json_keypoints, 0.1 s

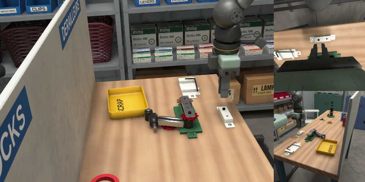R 416 -19 77, 0 0 -100, 2 100 0, 14. Camera 662 826 529, 0 -89 -46, -100 4 -6
{"arm": {"points": [415.2, -18.2, 197.2, 415.5, -35.6, 77.2, 416.0, -1.7, 77.1]}}

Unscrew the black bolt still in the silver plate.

{"arm": {"points": [427.5, -11.8, 206.5, 420.4, -27.7, 86.6, 435.2, 2.8, 86.4]}}
